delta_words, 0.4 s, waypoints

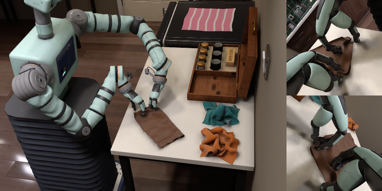R -128 1072 1227, 1 100 -1, 73 -2 -69, 39, tips 12 14 104, 18 65 105, 3 66 105. L -51 1074 1252, -1 100 -1, 33 1 94, 0, tips 15 -37 102, 25 -47 104, 3 -48 105. Base. Camera 1087, -6 62 78, 100 10 0

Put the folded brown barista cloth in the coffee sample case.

R down 2 tipaway 0t500500500m500500500 L right 1 down 3 away 1 ccw 1t501478488i492515493m501509496 B500499500
